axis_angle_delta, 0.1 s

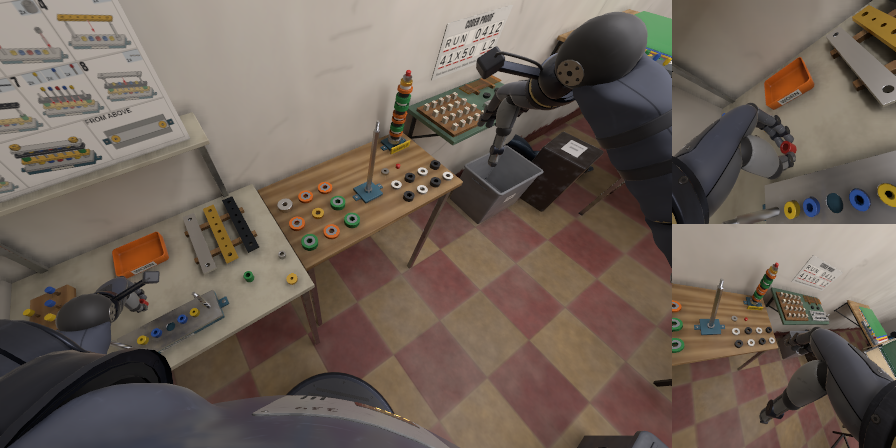R 600 -198 1188, 0 0 -100, 100 0 0, 96, tips 15 -12 123, 21 106 124, 4 106 125, -13 107 122, -28 104 102. L 255 527 862, 0 1 -100, -61 -79 -1, 12, tips 15 -33 124, 24 -60 125, 6 -61 125, -10 -42 56, -22 -42 51. Base. Camera 122 13 1520, 57 10 -82, 18 -98 0

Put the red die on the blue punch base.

right position: 0.0 0.0 0.1
left position: -2.0 -4.6 -0.5; rotation: -0.95 0.20 -0.25 0.4; gripper: 0.0; thumb: 0.1 -0.6 -0.2; index: -0.1 0.4 -0.1; middle: 0.0 0.2 -0.1; ring: 0.0 0.0 0.0; little: 0.0 0.0 0.0
base: 0.0 0.0 0.0
